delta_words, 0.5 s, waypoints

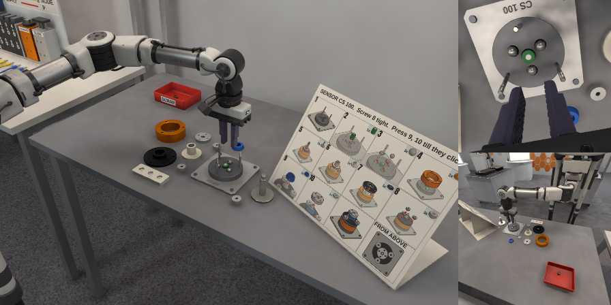R 2 594 924, 0 100 0, -84 0 55, 22. Base. Camera 693, 0 57 82, 100 0 0

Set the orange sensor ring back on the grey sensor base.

R left 74 up 24 away 72 tipaway 0 open 46 B500500500
